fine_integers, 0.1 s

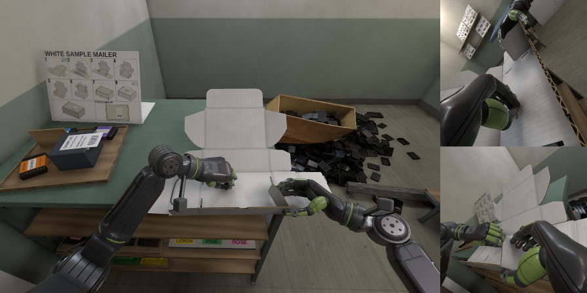R 393 -160 912, -9 97 -24, 99 12 10, 50, tips 15 13 125, 21 79 126, 4 78 125, -13 79 122, -27 81 109. L 465 -2 866, 27 -17 -95, -15 97 -21, 0, tips 14 -45 121, 20 -55 124, 4 -57 125, -12 -59 122, -28 -61 109. Base. Head 1 42. Camera 102 0 1359, 74 2 -67, 2 -100 0
39250,-16029,91167,-12384,-15161,-10967,5003,1501,1333,12481,2095,7918,12568,437,7752,12529,-1289,7883,12155,-2726,8064,10945,46466,-197,86572,-2634,28621,-2790,0,1360,-4453,12114,2014,-5494,12379,436,-5739,12486,-1235,-5898,12178,-2761,-6109,10949,0,0,0,215,7332

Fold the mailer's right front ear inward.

39113,-15436,91119,-12493,-15139,-11161,4124,1501,1533,12481,2094,7400,12554,438,7270,12543,-1289,7383,12155,-2725,7746,10945,46163,25,84860,-2587,28830,-2416,252,1477,-3877,12323,2038,-5606,12474,440,-5666,12493,-1236,-5892,12180,-2755,-6105,10950,0,-1,0,217,7328
